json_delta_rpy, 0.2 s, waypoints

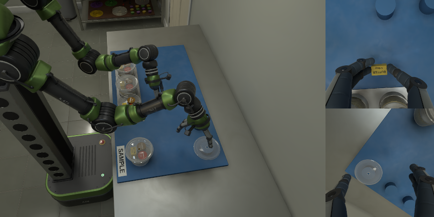R 664 -360 147, 0 0 -100, -73 69 0, 126, tips 0 -75 145, 12 74 147, -12 74 146. L 566 -51 90, 26 3 -96, -18 -98 -8, 28, tips 0 23 145, 12 -19 145, -12 -24 146. Base. Camera 425 -849 985, 12 61 -78, 99 -17 2

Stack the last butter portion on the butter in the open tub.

{"right": {"position": {"x": -0.4, "y": 0.1, "z": 0.3}, "thumb": {"thumb_x": 0.0, "thumb_y": 0.1, "thumb_z": 0.1}, "index": {"index_x": 0.0, "index_y": -0.1, "index_z": 0.1}, "middle": {"middle_x": 0.0, "middle_y": -0.1, "middle_z": 0.1}}, "left": {"position": {"x": -69.7, "y": -11.9, "z": 39.4}, "rotation": {"roll": 0.5, "pitch": -0.1, "yaw": 0.4}, "grip": 0.11, "thumb": {"thumb_x": 0.0, "thumb_y": -3.4, "thumb_z": -1.5}, "index": {"index_x": 0.0, "index_y": 0.4, "index_z": -0.1}, "middle": {"middle_x": 0.0, "middle_y": 5.0, "middle_z": -1.2}}, "base": {"forward": 0.0, "left": 0.1, "turn_left": 0.0}}
